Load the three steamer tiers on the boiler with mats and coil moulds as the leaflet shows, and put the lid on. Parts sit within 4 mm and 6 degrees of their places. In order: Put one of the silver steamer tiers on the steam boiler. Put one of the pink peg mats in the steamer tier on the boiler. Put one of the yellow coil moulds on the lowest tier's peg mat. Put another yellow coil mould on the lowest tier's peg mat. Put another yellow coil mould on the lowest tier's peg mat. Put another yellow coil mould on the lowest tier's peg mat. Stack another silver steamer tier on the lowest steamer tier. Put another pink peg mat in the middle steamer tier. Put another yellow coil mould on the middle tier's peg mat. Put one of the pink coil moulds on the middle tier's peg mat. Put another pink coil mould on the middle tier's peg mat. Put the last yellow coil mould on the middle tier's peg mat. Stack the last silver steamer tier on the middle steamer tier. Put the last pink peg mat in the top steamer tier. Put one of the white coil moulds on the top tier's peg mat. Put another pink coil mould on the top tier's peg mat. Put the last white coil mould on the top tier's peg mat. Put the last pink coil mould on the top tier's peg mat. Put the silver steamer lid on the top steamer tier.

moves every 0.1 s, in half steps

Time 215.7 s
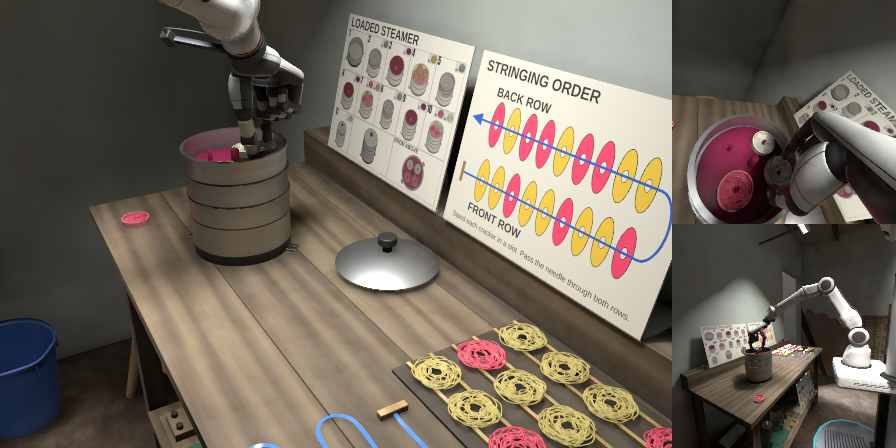C527 R459598534500600500528500596031t521531677i521602678m509564589r485561580l469559572e377497443

R499502496
R499506496
R501508496
R500506498
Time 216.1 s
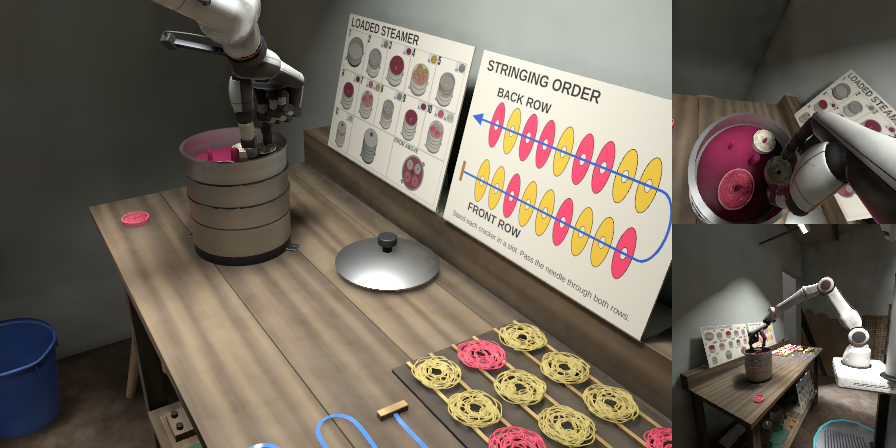C527 R459599533500600500528500596031t521531677i521602678m509564589r485561580l469559572e377497444

R498508498t499513497i502488498
R498508498
R498508498
R498508498
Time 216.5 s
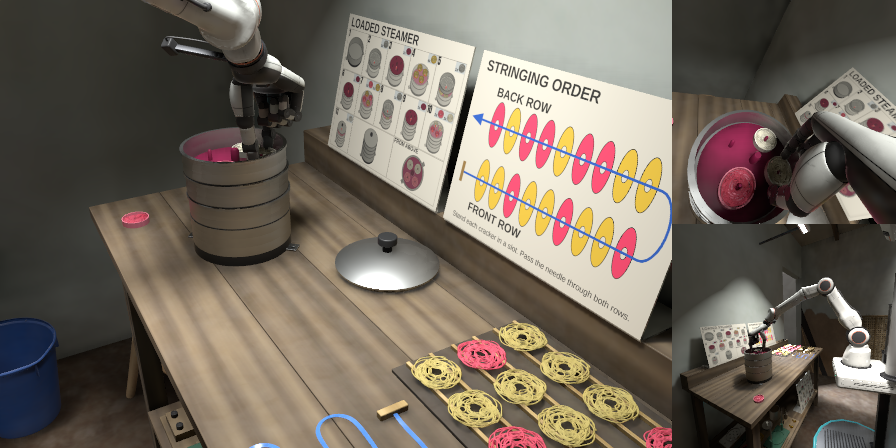C527 R460601533500600500528500596031t520531676i522602678m509564589r485561580l469559572e378498444

R498508500
R498508500
R498508498
R498506498t501506499i501494499
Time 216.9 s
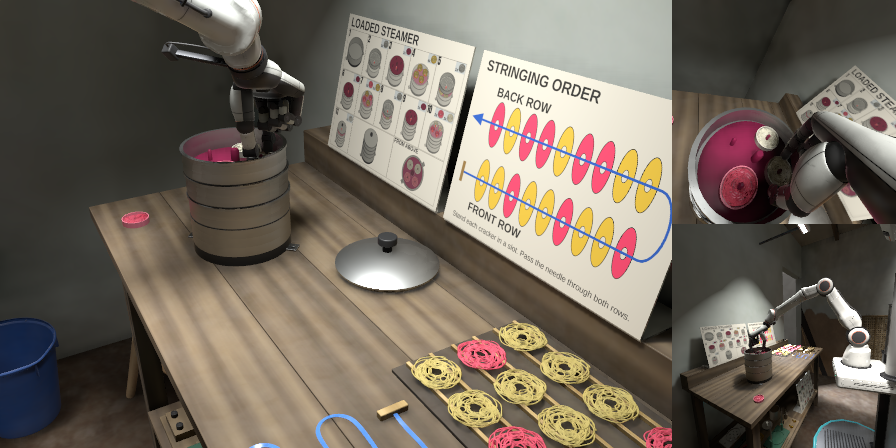C527 R459604533500600500528500596031t520531676i522602678m509564589r485561580l469559572e378498444

R500502498t500499500i500499500
Ri500501500
Rt500499500i500502500
R498498498t500499500i500502500
Rt500498500i500503500
Rt500495500i500504500m500498506r500497504l501498504
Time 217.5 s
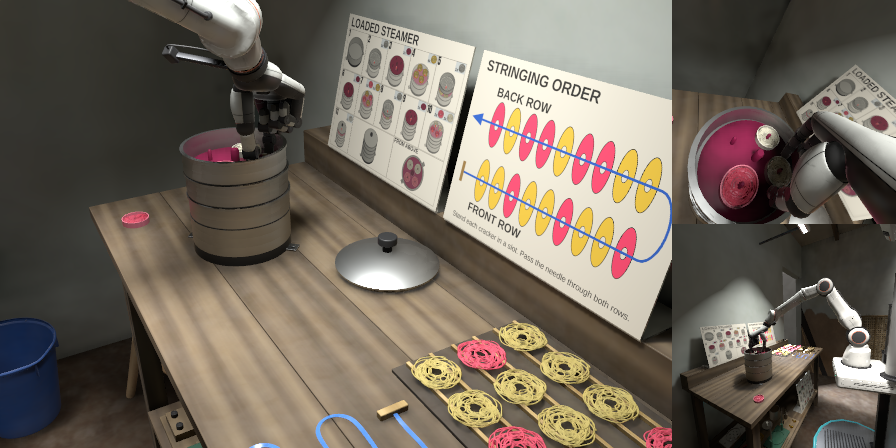C527 R460604533500600500528500596035t520528676i522605678m509564589r485561580l469559572e379498444

Rt501496500m500497510r501495505l500498504
Rm500498511r500498508l501497508
Rm500500509r500499505
Rm500501506r500499505l501500504
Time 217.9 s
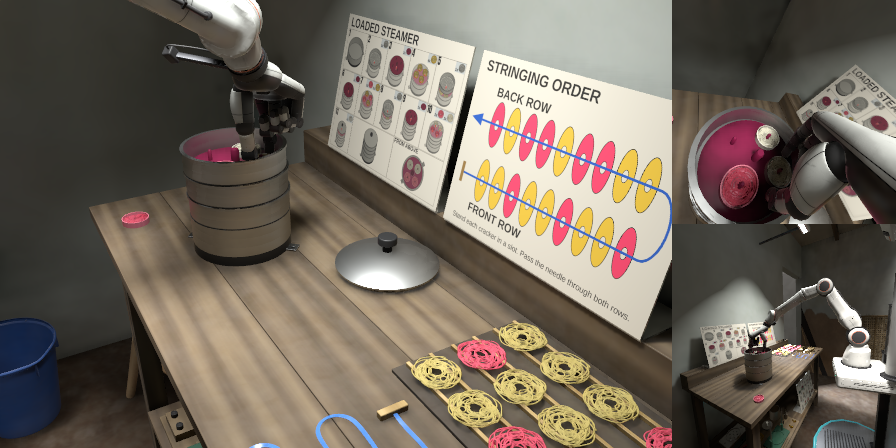C527 R460604533500600500528500596039t521525676i522608678m509561600r486557587l469556579e379498444

Rr500500503l501500503
Rr500500503
Rm500500501r500500503l500500502
Rr500500503l500500502
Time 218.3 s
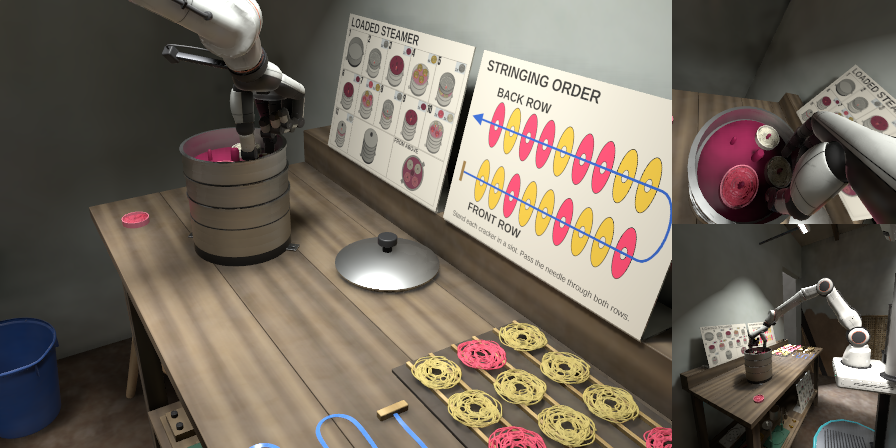C527 R460604533500600500528500596039t521524676i522608678m509562605r486556592l470556583e379498444

Rr500501502
hold
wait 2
R499478496
R499458496t500498500i500502500
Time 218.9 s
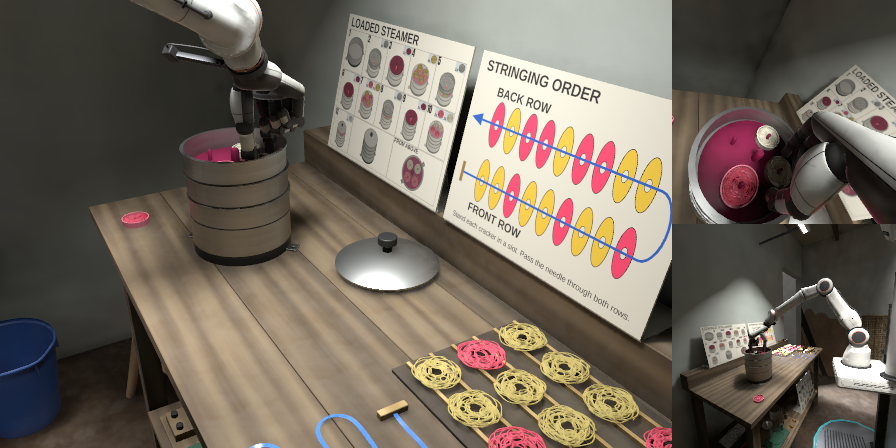C527 R460603533500600500528500596039t521524676i522608678m509562605r486557594l470556585e378498444

R498448498t500497500i500503500
R492450500t500498500
R473456511500496500500
R449468518500492500500
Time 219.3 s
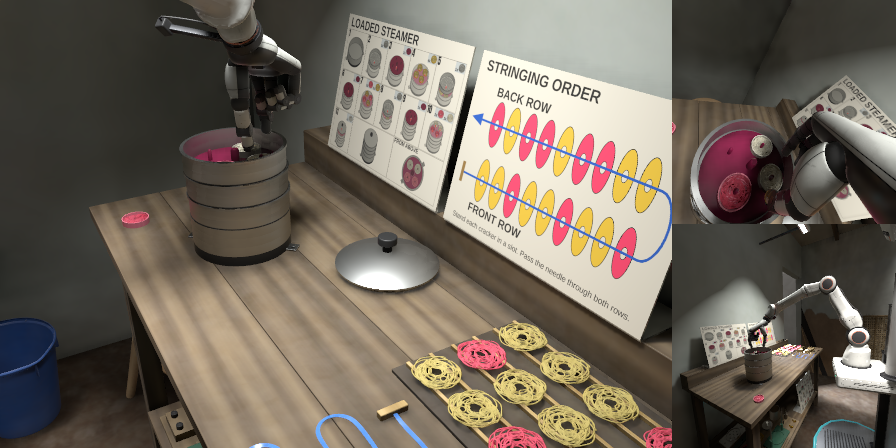C527 R457592534500600500527500596043t521522676i522611678m509562605r486557594l470556585e374496442

R423480527500490500500
R407486534500488500500
R401492537500488500500
R399500536500488500500
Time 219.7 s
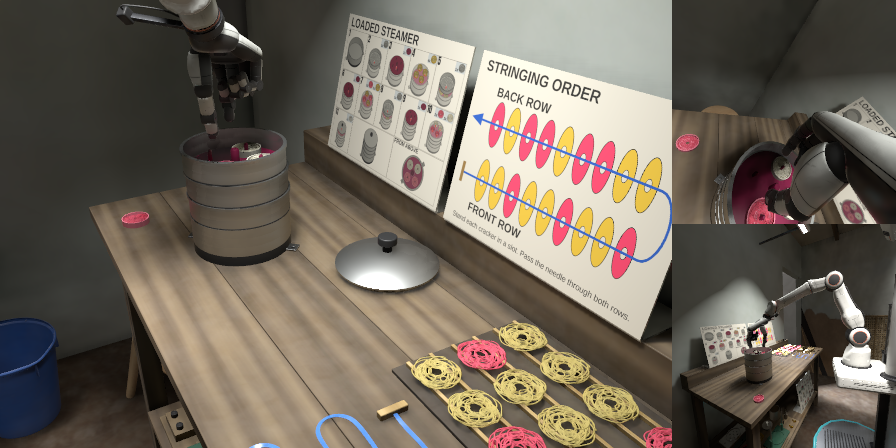C527 R438589541501600500519500598043t521522676i522611678m509562605r486557594l470556585e365492441

R401510535500488502500
R403516535500488502500
R405526534500488502500
R405534534502486502500
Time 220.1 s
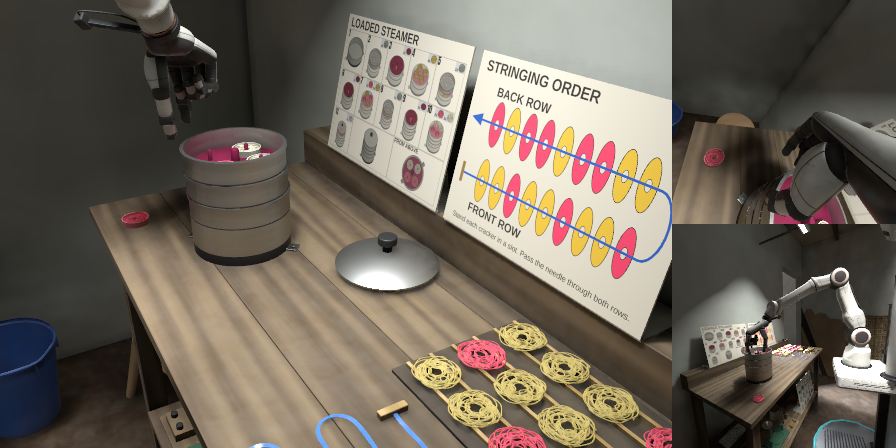C527 R417593549501600499510501600043t521522676i522611678m509562605r486557594l470556585e359490441

R412544531502486500500
R416554530502488500500
R425566527502488502500
R434578523502488502500
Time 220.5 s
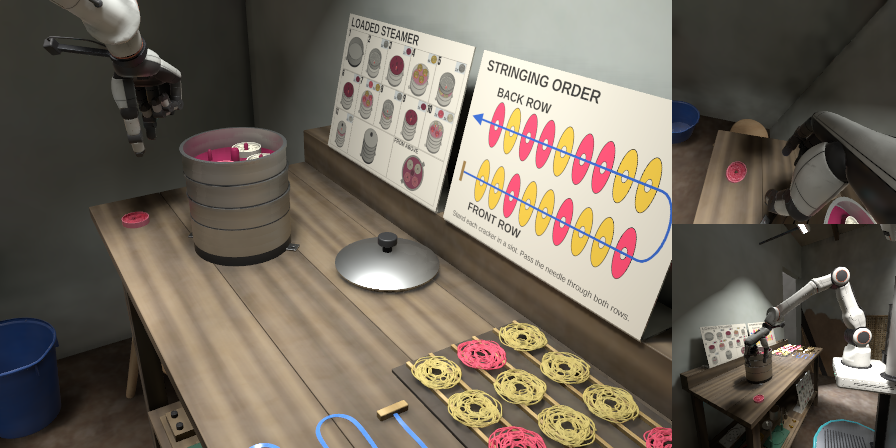C527 R399605556501600499500501600043t521522676i522611678m509562605r486557594l470556585e357491445

R445586517502488500500
R456592514502488500500
R469596510502488502500
R480596506502488502500
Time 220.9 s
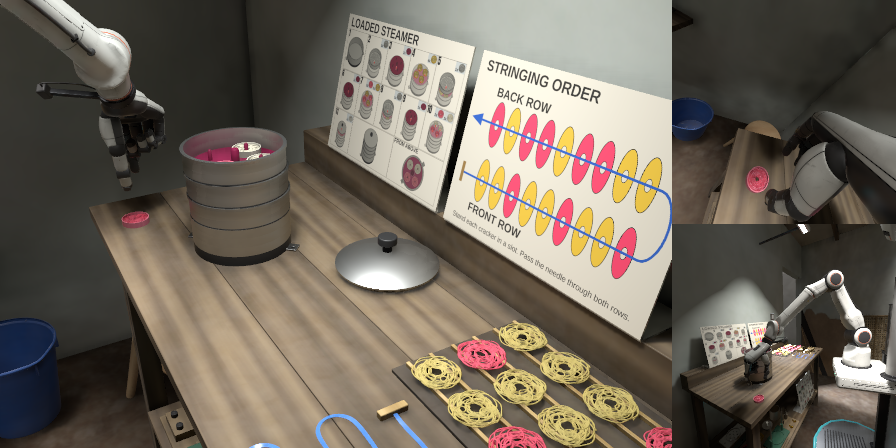C527 R388626559500600499490501600043t521522676i522611678m509562605r486557594l470556585e360496456

R491580502504492501500
R498560500504494501500
R503530496
R502508498
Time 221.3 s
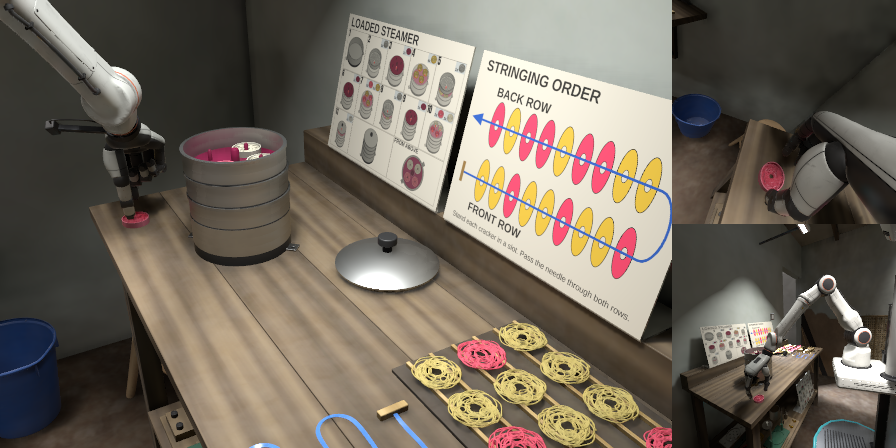C527 R387639560500600499485501599043t521522676i522611678m509562605r486557594l470556585e364502463

hold
hold
hold
hold
R501496496
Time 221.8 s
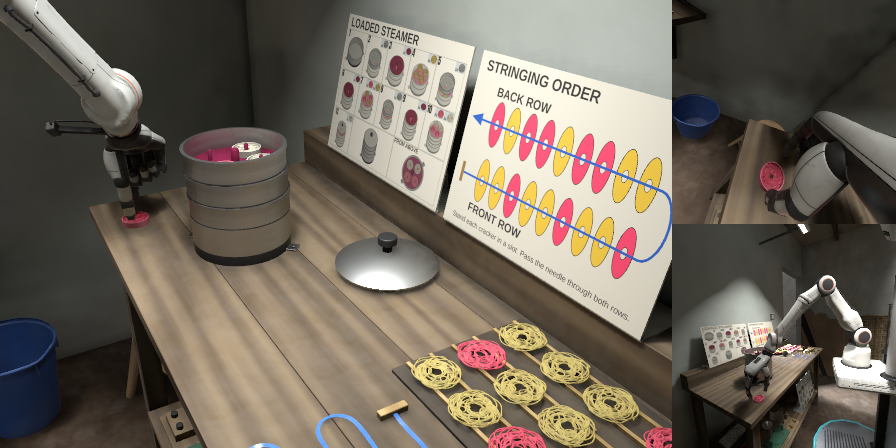C527 R387639560500600500485500599043t521522676i522611678m509562605r486557594l470556585e364502463

hold
hold
hold
R503510496
R503522495500500498500
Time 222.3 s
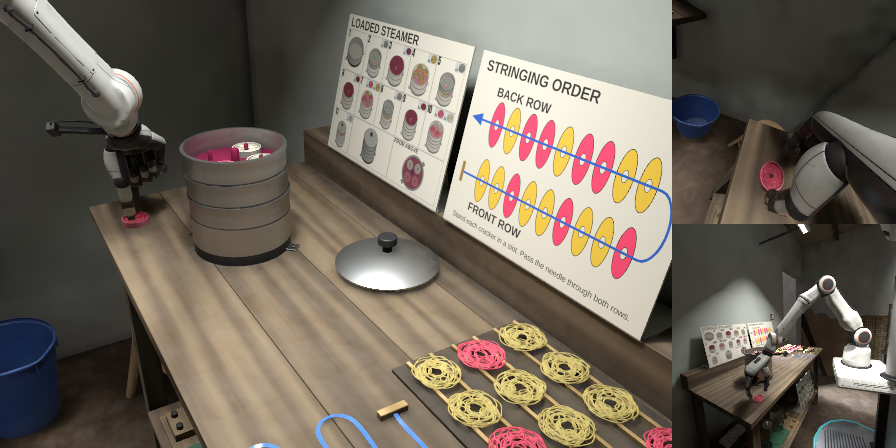C527 R387639560500600500485500599043t521522676i522611678m509562605r486557594l470556585e364502464

R501526494
R501524496
R500520498
R500514498
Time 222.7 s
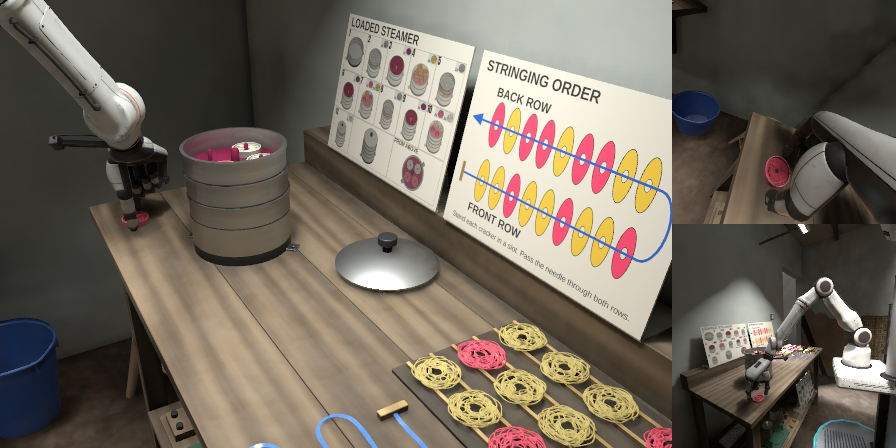C527 R388646560501600500485500599043t521522676i522611678m509562605r486557594l470556585e366505467

hold
R498500498
hold
Rt500504500i499497500
Rt500510500i499492500
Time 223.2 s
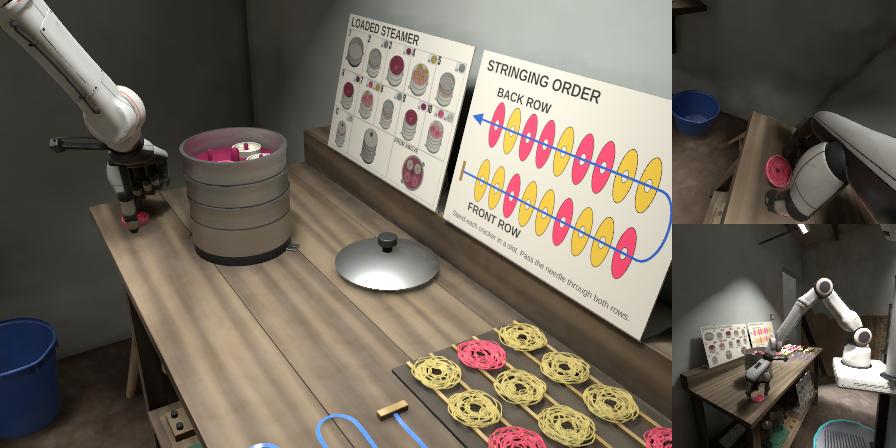C527 R388647560501600500485500599043t521522677i521611678m509562605r486557594l470556585e366505467

Rt500513500i500488500
Rt501502500i501498500
Rt501505499i501494499m500500499r500500498l501500499
Rt501509498i501490498m500499495r500500496l501500496
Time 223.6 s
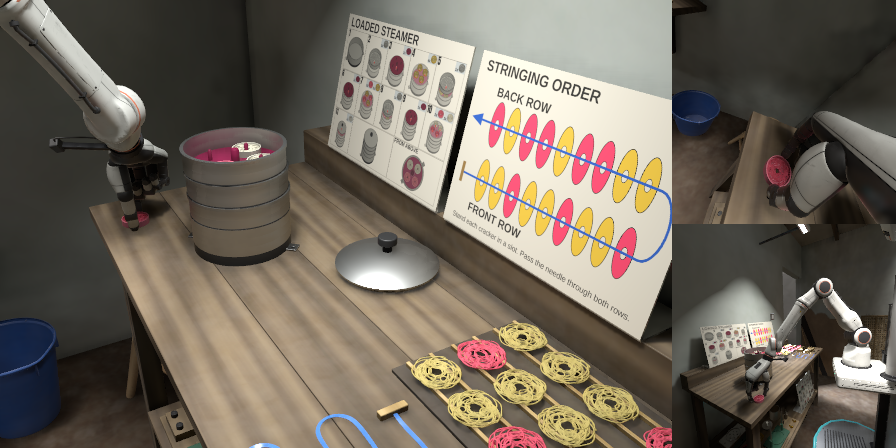C527 R388647560501600500485500599031t521530676i522603678m509562605r486557593l470556584e366505467

Rt501512498i501487498r500500496
Ri501489498m500500495r500500496l501501496
Rt500512498i501488498m500500495r500500496l501501496
Rr500500496
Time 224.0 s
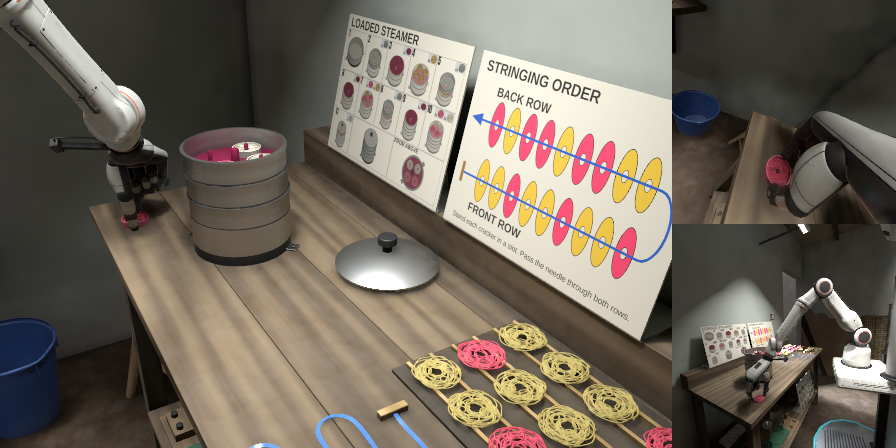C527 R387647560501600500485500599029t521531676i521602678m509561597r486557587l470557578e366505467

Rt501512498m500500496r500501496l500501497
R501496496m500500496r500501496l500501497
R501480496500502500500
R498456498500504500500m500501496r499501496l500501497
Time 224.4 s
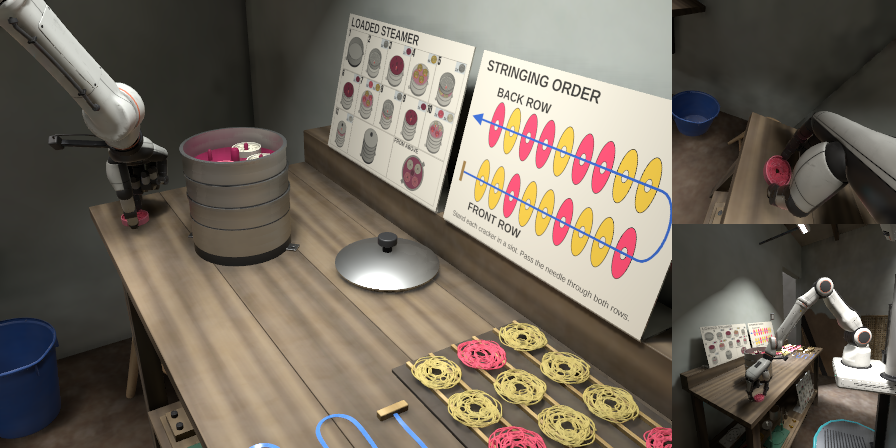C527 R388646560501600500486500599029t521531676i521602678m509561593r486558583l470558575e365504466

R498426498500508500500
R501406496500512500500
R507396493500514500500m500502498r500502499l500501499
R517394489498514502500
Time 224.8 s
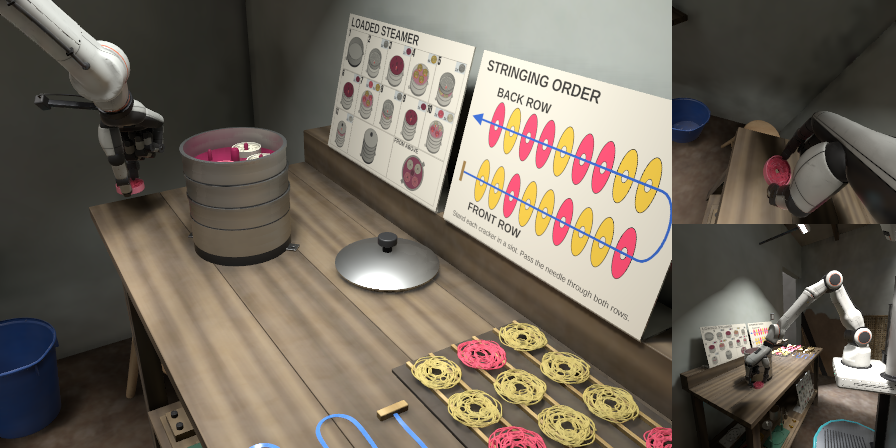C527 R388624559500600501495499600030t522531676i521602678m509564589r486559580l469559573e359496456

R532396484498514502500
R543402478498516500500t500512498r499502499
R557410473498516500500
R568418469498514500500
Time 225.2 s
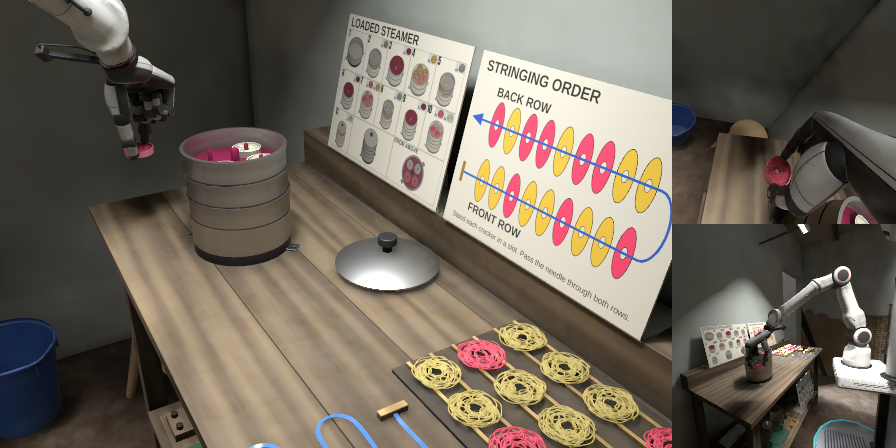C527 R399604555500600501507499600030t521531676i521602678m509564589r485561579l469560572e355490444

R579430465498514502500
R585440462498514502500
R592452460498514500500
R594462458498516500500
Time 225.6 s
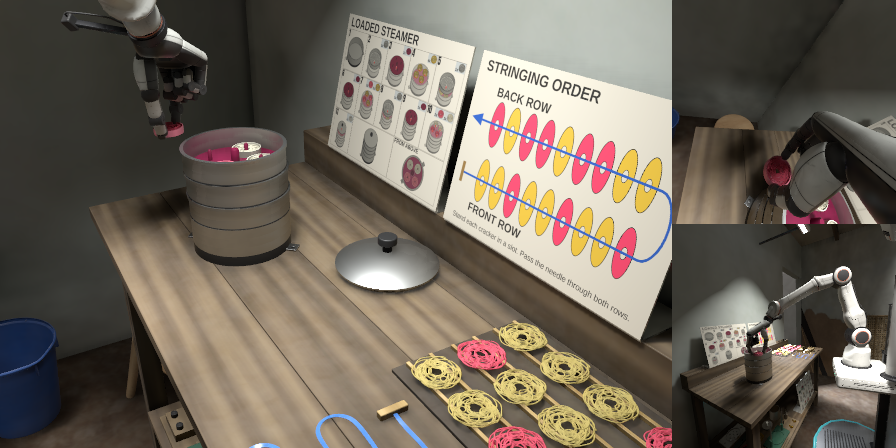C527 R417592547500600500517500598030t521531676i521602678m509564589r485561579l469560572e357489439

R592478458500514500500
R586492460500512500500
R566508469498510498500
R541522480498508498500
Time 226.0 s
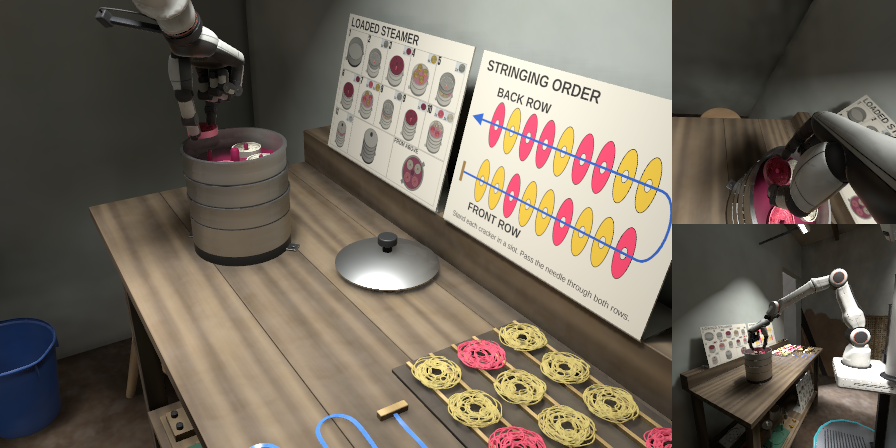C527 R434592540499600500526500597030t521531676i521602678m509564589r485561579l469560572e362490439

R518532491
R503534496
R498522498
R498504498500502498500
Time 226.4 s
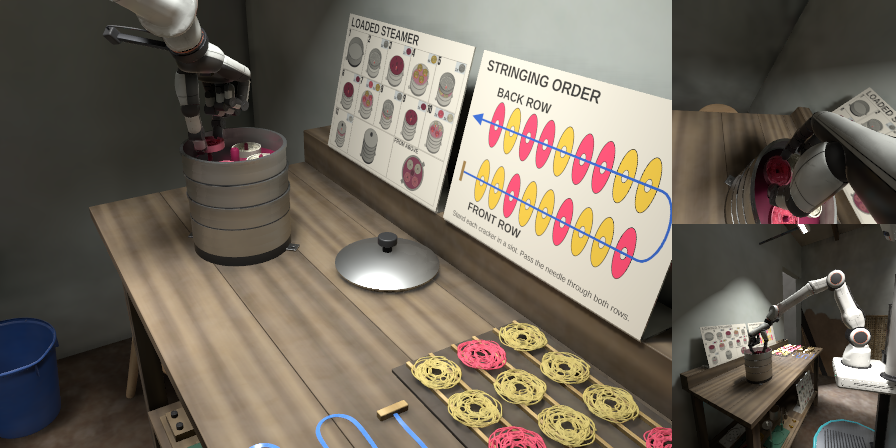C527 R435598540500600500527500596030t521531676i521602678m509564589r485561579l469560572e364491441

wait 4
R498498498
hold
hold
R498500498
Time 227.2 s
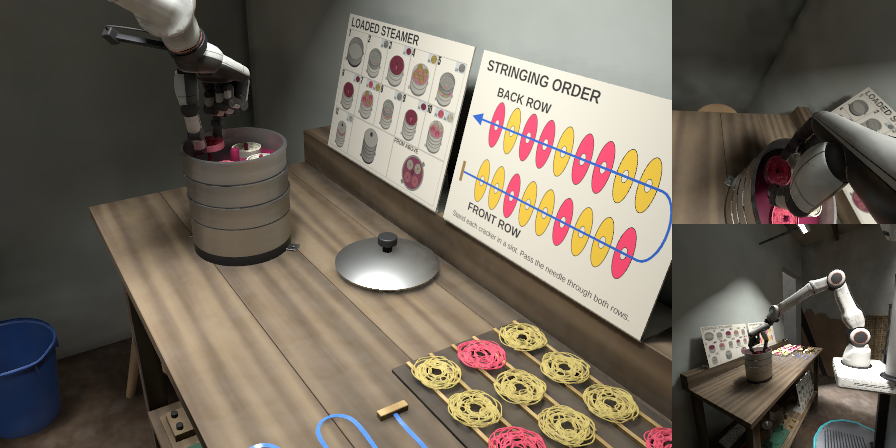C527 R435598540500600500528500596030t521531676i521602678m509564589r485561579l469560572e364491440

R496502497
R496504497
R498506498
R500508498
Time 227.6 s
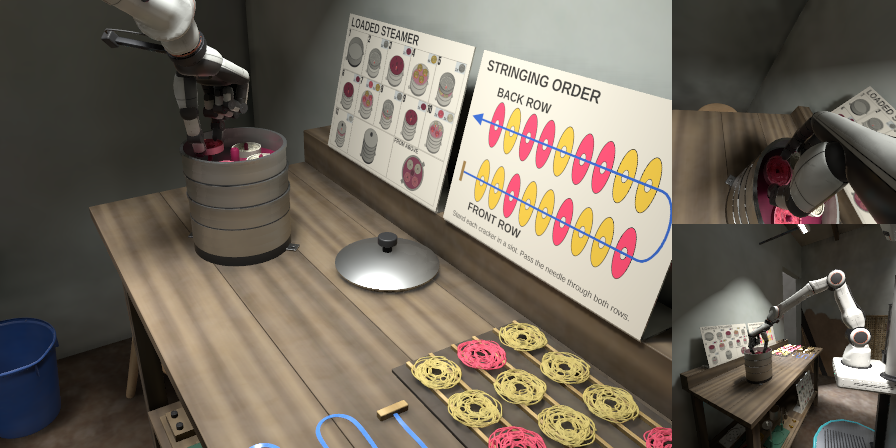C527 R435599540500600500528500596030t521531676i521602678m509564589r485561579l469560572e364491441

R500508498
R498508498
R498508498
R498508498
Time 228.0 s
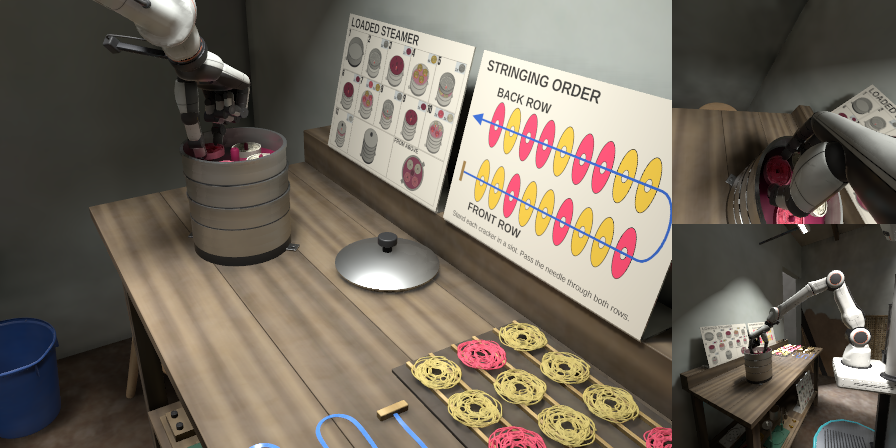C527 R435602540500600500528500596030t521531676i521602678m509564589r485561579l469560572e365492441

R498508498
R498508498
R498508498
R498506498t500506499i501494499
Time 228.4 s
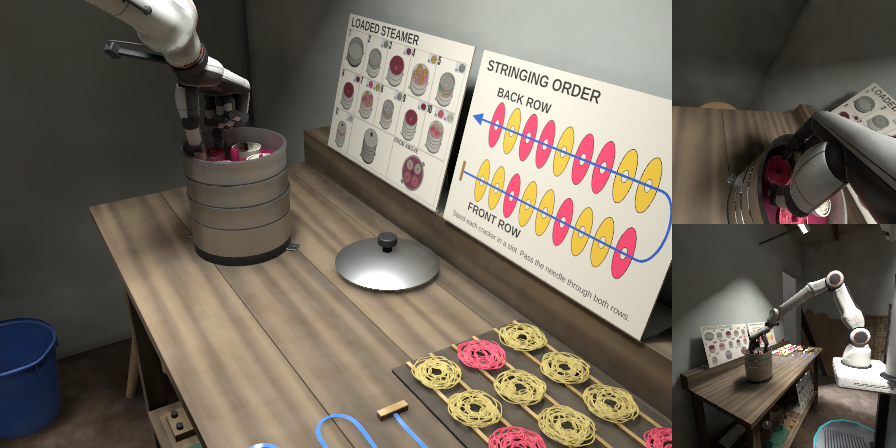C527 R435604540500600500528500596030t521531676i521602678m509564589r485561579l469560572e365492442

Rt499500500i500499500
Rt500499500i500501500
Rt500499500i500502500
Rt500498500i500502500
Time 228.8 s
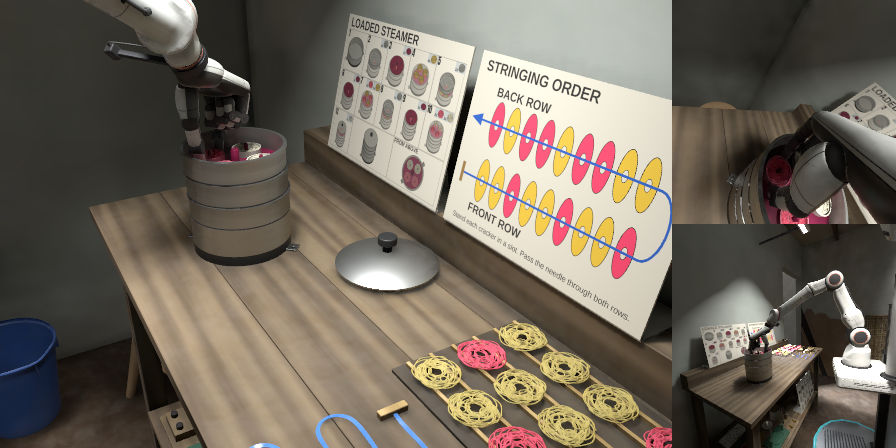C527 R435604540500600500528500596034t521529676i521604678m509564589r485561579l469560572e365492442

Rt500497500i500503500
Rt500496500i500504500m500498506r500498505l501497503
Rm500497510l500498504
Rm500497511r500497509l501497508
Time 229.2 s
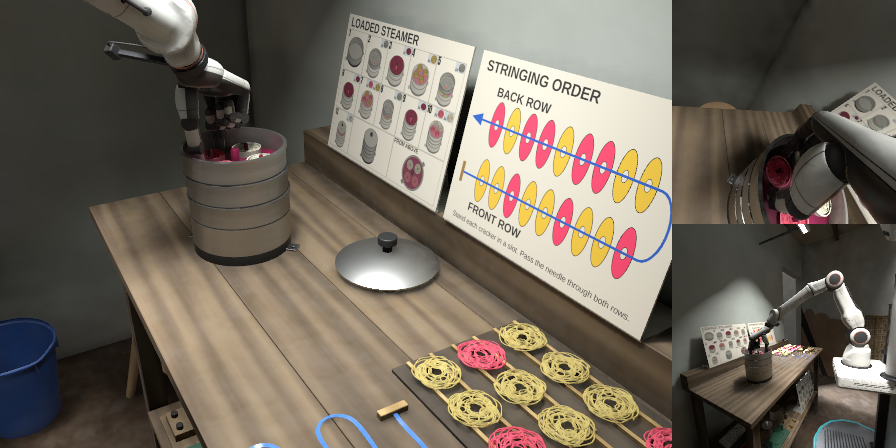C527 R435604540500600500528500596038t521525676i521608678m509561597r485559584l469557576e365492442

Rm500500509r500499506l501499505
Rt500499500m499501506r500500505
Rr500500503l501500502
Rm500500502r500500503l500500502
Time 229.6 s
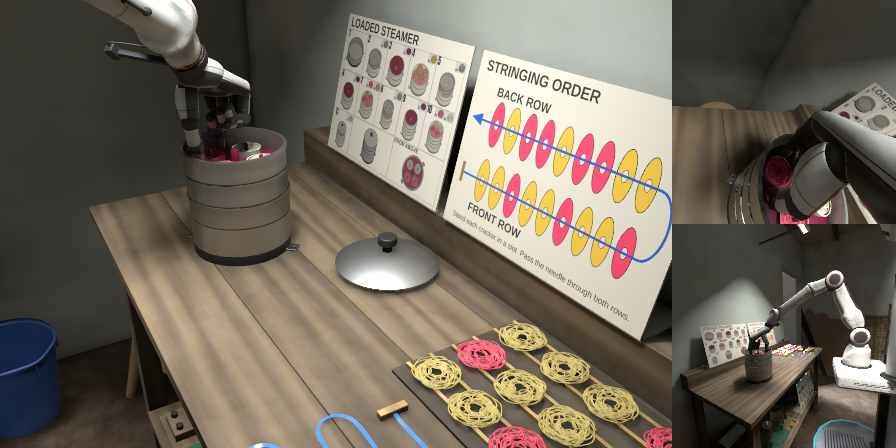C527 R435604540500600500528500596039t521525676i521608678m508562604r486558591l470556581e365492442

Rr500500503l500500502
Rr500499502l500500502
R499488496t500506500i500495500r500499502l501499502
R499470496
R500452498i500495500
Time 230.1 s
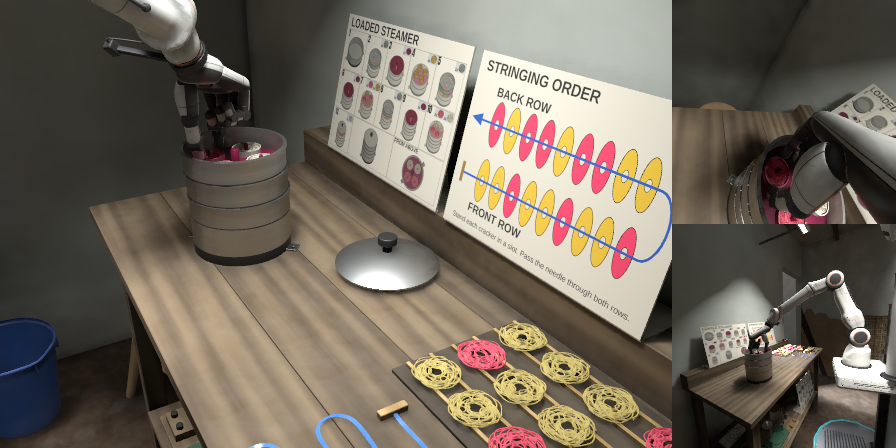C527 R435601540500600500528500596033t521529676i521605678m509562605r486557594l470555584e364491441

R502444498r500500499
R516446493t501506499i501494499m500500497r500501497l500501498
R538456483t500501500i500499500m499500500r500500499l501500500
R562472474500502502500t501505499i501495499m500500499r500500499l501500499
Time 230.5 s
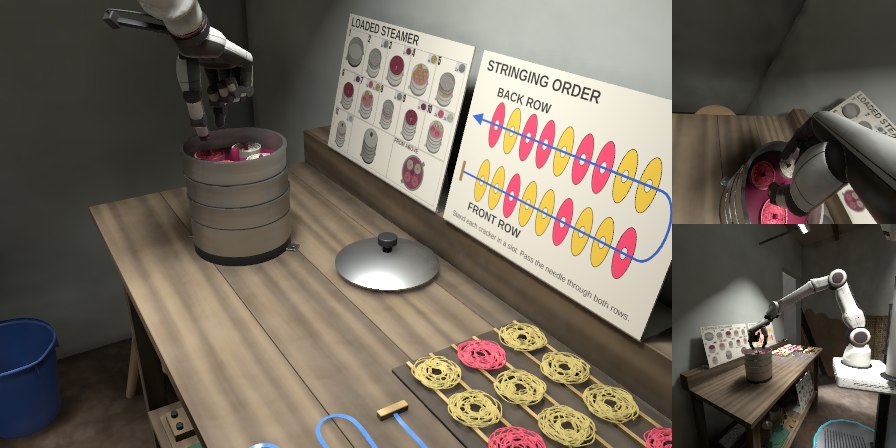C527 R439590539501600500528500596026t521533676i522600677m509561603r486557592l470556583e363491439

R583486466t500497501i499502501m500500502r500500502l500500501
R594498462500502500500l500500501
R598504461r500500501
R597512463500504500500t500499500
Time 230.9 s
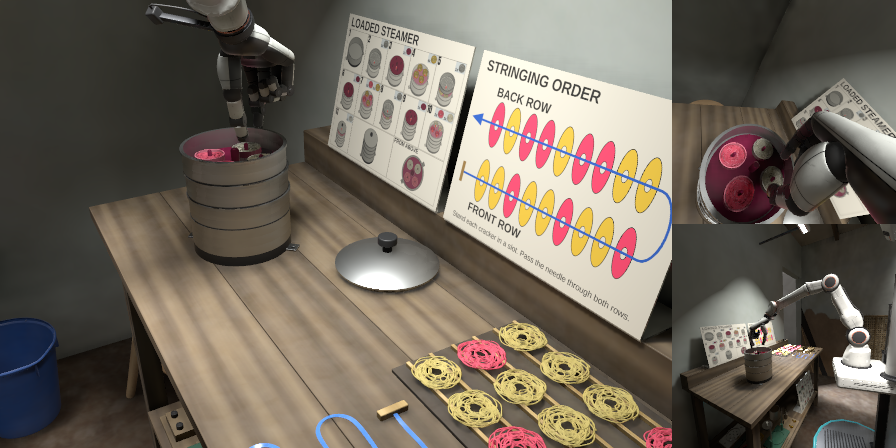C527 R458589532499600500529500596029t521531677i521603678m509561605r486557594l470555584e374495441

R595516464
R593522464500504498500
R594524462
R591530464
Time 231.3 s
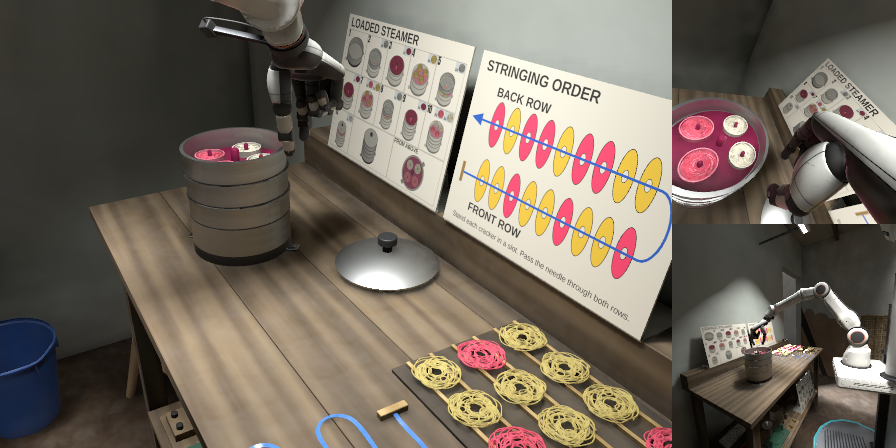C527 R479594524499600500531500595030t521531677i521603678m509561605r486557594l470555584e387503443

R591534464500504498500
R587540465
R584544468500504498500
R580552469
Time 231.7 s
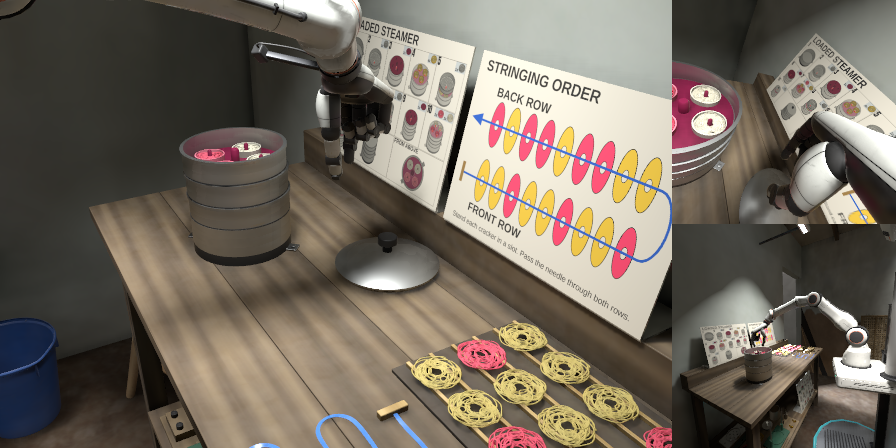C527 R499603517498600500533501594030t521531677i521603678m509561605r486557594l470555584e402516444

R575560471501504496500
R566570475
R553576480
R535574487500502498500
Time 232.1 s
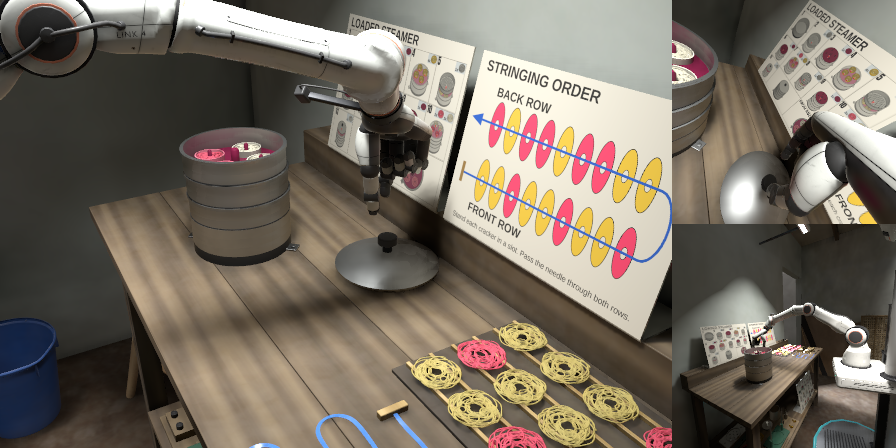C527 R514618511499600500535501594030t521531677i521603678m509561605r486557594l470555584e413532444

R518558493
R504534499501502496500
R500514502
hold
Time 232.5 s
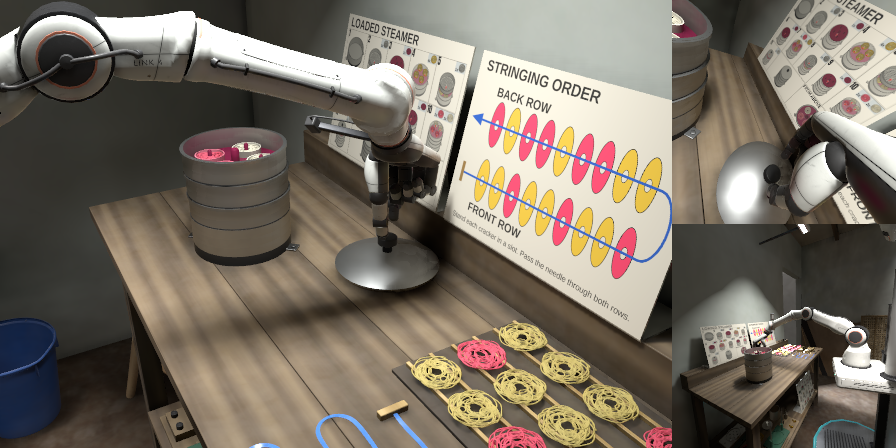C527 R517627510499600500536501593030t521531677i521603678m509561605r486557594l470555584e416537444

hold
hold
hold
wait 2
R496496501
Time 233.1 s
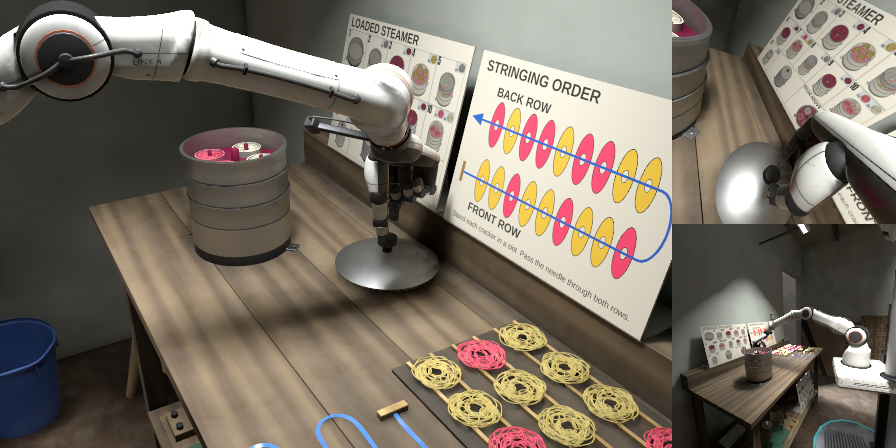C527 R517628511500600500536500593030t521531677i521603678m509561605r486557594l470555584e416537444

hold
R498498500
hold
R498500498
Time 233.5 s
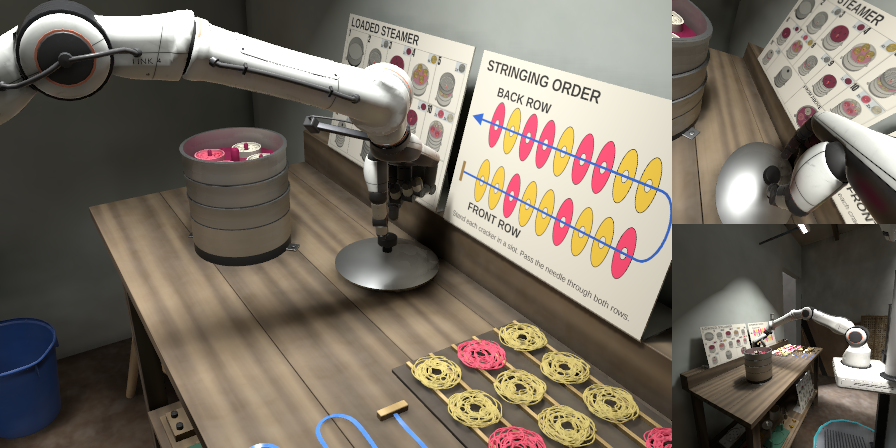C527 R517628511500600500536500593030t521531677i521603678m509561605r486557594l470555584e416537444

R496510497
R496520497
R498528500
R498526500
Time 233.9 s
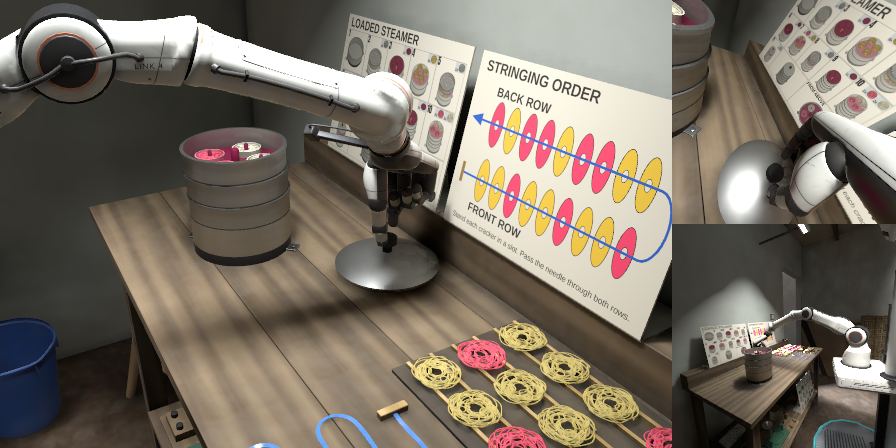C527 R517631511500600500536500593030t521531677i521603678m509561605r486557594l470555584e416538444

R498522500
R498514500
hold
hold
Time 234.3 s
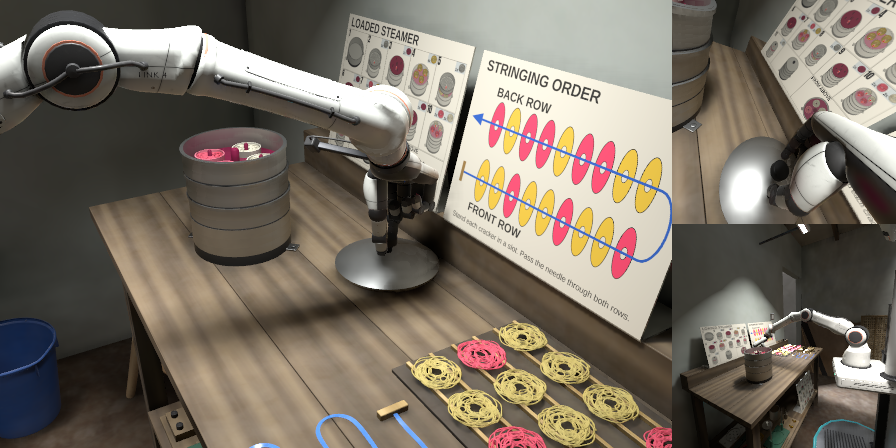C527 R517635511500600500536500593030t521531677i521603678m509561605r486557594l470555584e417540444

hold
Rt500503500i500495500
Rt500509500i500490500
Rt500512500i501486500
